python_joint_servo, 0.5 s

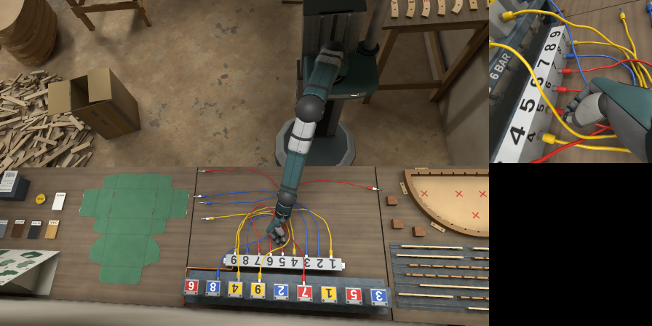R joints 19 67 75 -2 100, 766 -209 36, 75 37 -55, 0 -83 -56, 0, tips 15 38 125, 16 53 126, 7 43 66. Torso joints 700. Base. Camera 931 -175 1388, -37 -15 -92, -5 99 -14
arm.servo_j([0.328, 1.170, 1.317, -0.031, 1.749])
arm.gripper.move(0.000)
arm.move_thumb(0.015, 0.038, 0.125)
arm.move_index(0.016, 0.053, 0.126)
arm.move_middle(0.007, 0.043, 0.066)
torso.move(0.700)
base.move(0.000, 0.000, 0.000)

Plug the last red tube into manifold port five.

arm.servo_j([0.316, 1.216, 1.208, 0.030, 1.753])
arm.move_thumb(0.018, 0.066, 0.113)
arm.move_index(0.022, 0.025, 0.112)
arm.move_middle(0.007, 0.044, 0.063)
